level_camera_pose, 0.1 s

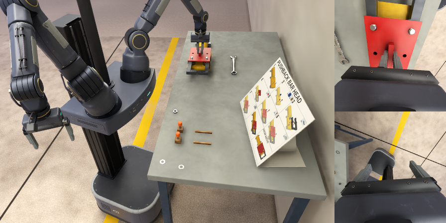R -432 637 615, 0 100 0, -96 0 -26, 110. L 153 799 1488, 0 100 0, -98 0 17, 14. Base. Camera 1712, -4 65 76, 100 7 0
R392659404500600500404500474110 L538700622500600500402500517014 B500500500

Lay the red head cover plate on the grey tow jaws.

L538699622500600500402500517000
